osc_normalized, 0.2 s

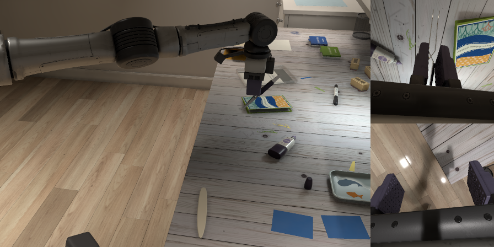R 573 -45 183, 8 59 -81, 99 -10 2, 94. L 519 749 109, 0 0 -100, -22 97 0, 14. Base. Camera 786 -186 603, -39 75 -54, 89 45 -1

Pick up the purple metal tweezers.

[0.000, 0.000, 0.000, 0.000, 0.000, 0.000, -1.00, 0.026, -0.030, -0.006, 0.009, -0.089, -0.027, 0.75, 0.000, 0.000, 0.000]
